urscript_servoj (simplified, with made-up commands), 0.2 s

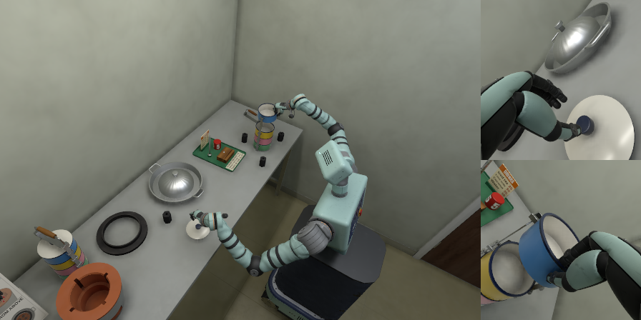R joints 65 82 -15 96 93 -99 50, 603 -424 289, 19 -19 -96, 98 2 19, 0, tips 14 31 104, 18 42 105, 3 45 105. L joints 41 29 16 102 64 -104 27, 617 338 72, 18 -3 -98, -97 16 -18, 37, tips 13 -14 105, 18 -64 106, 3 -64 105. Torso joints 150. Base. Camera 119 941 1312, 32 -63 -71, -85 -52 8
right: servoj([1.1368, 1.4284, -0.2614, 1.6827, 1.6308, -1.7283, 0.8785])
right: rq_move(255)
right: set_thumb([0.014, 0.031, 0.104])
right: set_index([0.018, 0.042, 0.105])
right: set_middle([0.003, 0.045, 0.105])
left: servoj([0.7235, 0.5128, 0.2830, 1.7739, 1.1187, -1.8080, 0.4728])
left: rq_move(138)
left: set_thumb([0.013, -0.014, 0.105])
left: set_index([0.018, -0.064, 0.106])
left: set_middle([0.003, -0.064, 0.105])
set_torso([0.150])
set_base([0.000, 0.000, 0.0000])

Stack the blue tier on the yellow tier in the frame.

right: servoj([1.0989, 1.4269, -0.2535, 1.6926, 1.6092, -1.6963, 0.8589])
right: set_thumb([0.017, 0.047, 0.097])
right: set_index([0.017, 0.037, 0.103])
right: set_middle([0.004, 0.042, 0.104])
left: rq_move(137)
set_base([0.000, 0.000, -0.0004])
